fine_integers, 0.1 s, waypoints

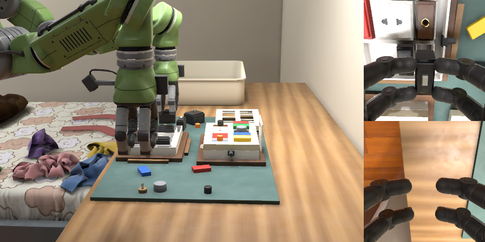R 473 -376 149, 0 0 -100, 4 100 0, 24, tips 18 -20 130, 18 20 130, -18 20 131, -18 -20 131. L 482 128 85, 1 0 -100, 4 100 0, 16, tips 18 17 130, 18 -16 130, -18 -16 130, -18 16 130. Base. Camera 588 -1186 430, -5 96 -27, 100 5 -2
47250,-37578,14890,556,31384,10,2354,1844,-1982,13004,1842,1972,13015,-1842,1965,13072,-1842,-1997,13079,48246,12799,8502,623,31348,-44,1632,1842,1677,13001,1842,-1555,13008,-1842,-1600,13000,-1842,1632,13031,0,0,0

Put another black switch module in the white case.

47242,-37615,14886,658,31440,-84,2367,1844,-1994,13007,1842,1979,13008,-1842,1972,13064,-1842,-2005,13072,48046,12790,7502,656,31350,-63,132,1842,1089,12697,1842,-452,12409,-1842,-499,12404,-1842,334,12332,-30,0,0
